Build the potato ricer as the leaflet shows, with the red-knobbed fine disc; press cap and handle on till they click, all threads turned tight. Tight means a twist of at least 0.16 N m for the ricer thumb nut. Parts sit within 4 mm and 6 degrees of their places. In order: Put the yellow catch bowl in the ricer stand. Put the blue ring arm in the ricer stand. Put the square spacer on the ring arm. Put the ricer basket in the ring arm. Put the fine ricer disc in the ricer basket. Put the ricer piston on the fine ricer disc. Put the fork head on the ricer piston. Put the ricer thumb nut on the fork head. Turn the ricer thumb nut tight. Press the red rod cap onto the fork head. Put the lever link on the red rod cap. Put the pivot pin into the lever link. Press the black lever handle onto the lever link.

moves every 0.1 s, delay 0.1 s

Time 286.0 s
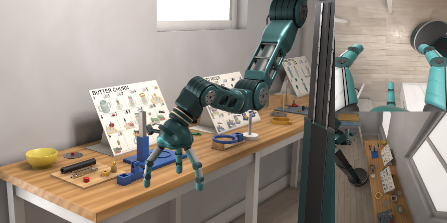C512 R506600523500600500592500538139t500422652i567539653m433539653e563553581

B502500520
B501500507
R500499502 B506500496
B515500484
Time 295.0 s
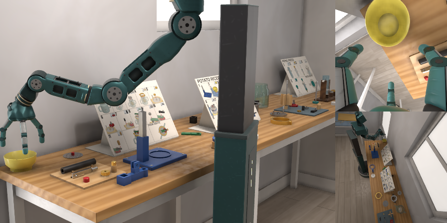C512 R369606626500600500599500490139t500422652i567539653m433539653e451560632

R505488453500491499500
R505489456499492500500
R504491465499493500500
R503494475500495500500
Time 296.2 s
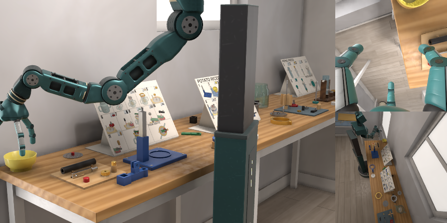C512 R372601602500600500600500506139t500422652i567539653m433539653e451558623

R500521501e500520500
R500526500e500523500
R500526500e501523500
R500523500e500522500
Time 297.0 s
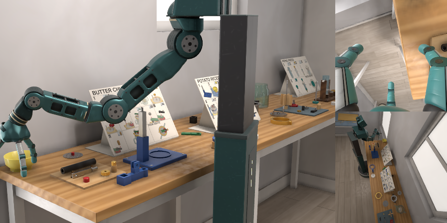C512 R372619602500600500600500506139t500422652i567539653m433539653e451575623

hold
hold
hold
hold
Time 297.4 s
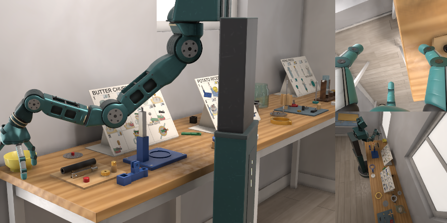C512 R372620602500600500600500506139t500422652i567539653m433539653e451577623

R497499511500502500500
R494497523500505500500
R490494536500507500500
R488493542500508500500
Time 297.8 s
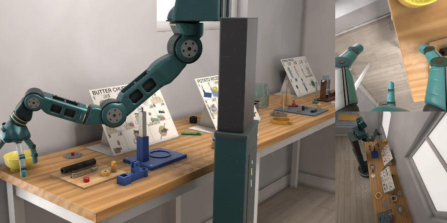C512 R370619610500600500600500500139t500422652i567539653m433539653e450577626

R487493546500509500500
R488493546500510500500
R488493546500510500500
R488492546500510500500
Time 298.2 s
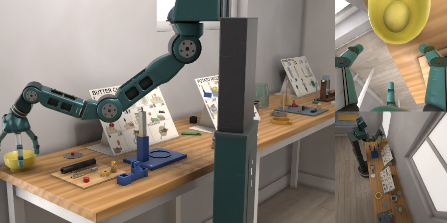C512 R364616630500600500599500486139t500422652i567539653m433539653e445574635

R488493545501509500500
R488493542501508500500
R491495533500507500500
R494496522500505500500
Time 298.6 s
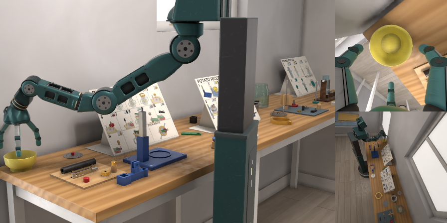C512 R359613647500600500597499474139t500422652i567539653m433539653e441568643

R497498511
hold
hold
hold
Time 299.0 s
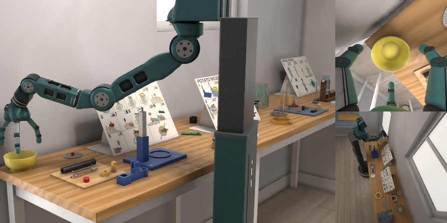C512 R359612650500600500596500472139t500422652i567539653m433539653e440567644

R500509500
R500519500
R500525500500501500500
R499524500500501501500
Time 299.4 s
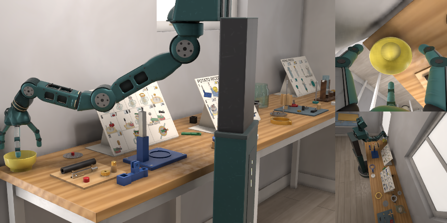C512 R359619650501600500596499471139t500422652i567539653m433539653e441568644

R499522500
R500518500
R500510500
hold
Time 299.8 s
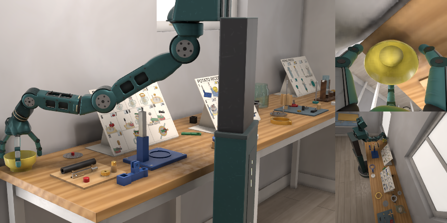C512 R358626650500600500596500471139t500422652i567539653m433539653e441569644

hold
Rt500505500i498499500m502499500
Rt500507500i496498500m504498500
R500500500
Ri497498500m503498500
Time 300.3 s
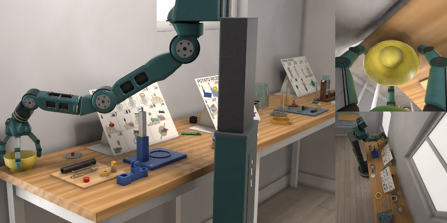C512 R358626650500600500596500471128t500429652i563536653m437536653e442569644

Ri497498499m503498499
Rt500501500i497498499m503498499
Rt500502500i496498500m504498500
Rt500503500i495497500m505497500
Rt500503500i495497500m505497500
Rt500503500i495497500m505497500
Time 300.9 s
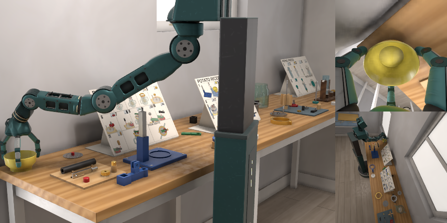C512 R358626650500600500596500471116t500432652i557533652m443533652e442569644

Rt500503500i495497500m505497500
Rt500503500i499500500m501500500
Rt500504500
Rt500504500
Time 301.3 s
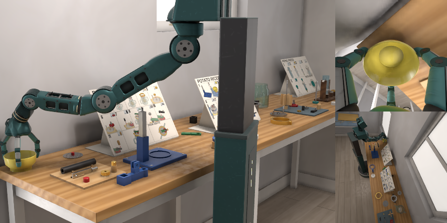C512 R358626650500600500596500471112t500436652i556532652m444532652e442569644

Rt500504500
Ri493496501m507496501
Rt500507501i487492501m513492501
Rt500511501i482490500m518490500
R500498500
R500492500
R500483500
R500477500
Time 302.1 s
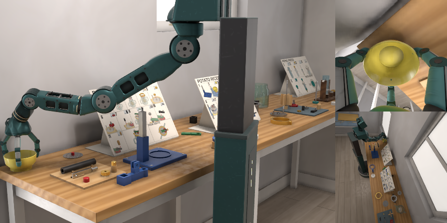C512 R358624650500600500596500471109t500437653i554531652m446531652e442569644

R500475500
R500479500
R500483500
R500491500
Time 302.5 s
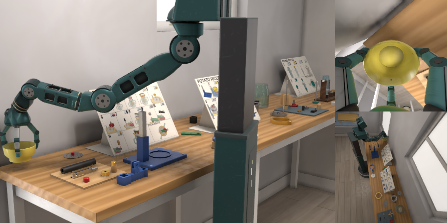C512 R358615650500600500596500471109t500437653i554531652m446531652e441568644

hold
hold
hold
R506489492
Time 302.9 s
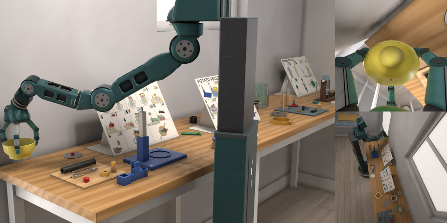C512 R358614650500600500596500471109t500437653i554531652m446531652e441567644

R511478484
R517468477501500500500
R520463473501500500500
R521461471
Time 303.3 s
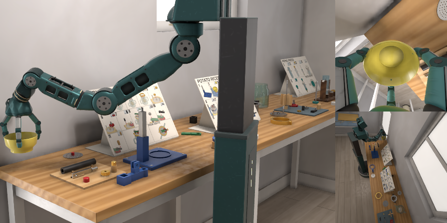C512 R365602641499600501596501471109t500437653i554531652m446531652e443570639

R519463472
R515470477
R511478484
R506488492
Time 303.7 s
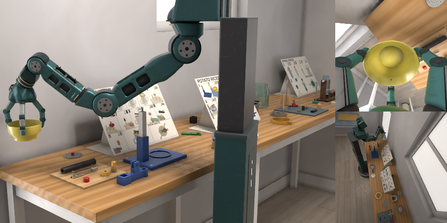C512 R371590632499600501596501471109t500437653i554531652m446531652e443570633

hold
hold
hold
B496500504
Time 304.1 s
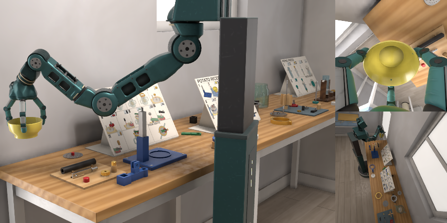C512 R372589631499600501596501471109t500437653i554531652m446531652e442569633

B486500515
B471499531
R504497496 B457498546
R506495495501499501500 B446497556
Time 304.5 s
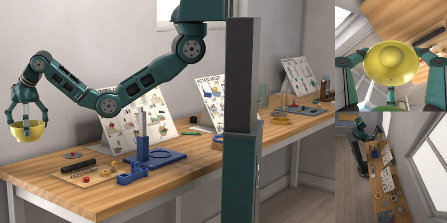C512 R381589615500600500598500479109t500437653i554531652m446531652e453569622

B440497561
R503498500 B440497562
R500500502 B444497559
B453498550
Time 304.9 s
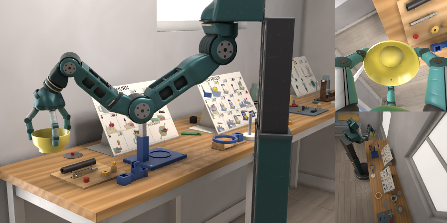C512 R413588581499600501600501498109t500437653i554531652m446531652e481569601

B464499537
R497500502 B479499521
B490500505
R495502503 B490500488
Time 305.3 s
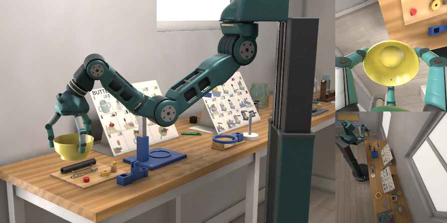C512 R428588569498600501600502505109t500437653i554531652m446531652e493569594

R496502503 B480500472
R501499502499501500500 B467501458
R507495501 B456502444
B448503435
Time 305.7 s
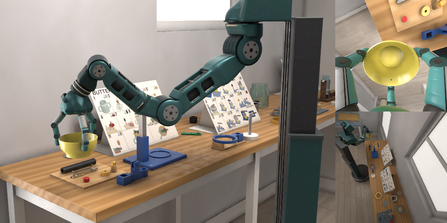C512 R433589586499600501600501493109t500437653i554531652m446531652e502569603

R504497501 B442503429
B439504426
B439504424
B442504427
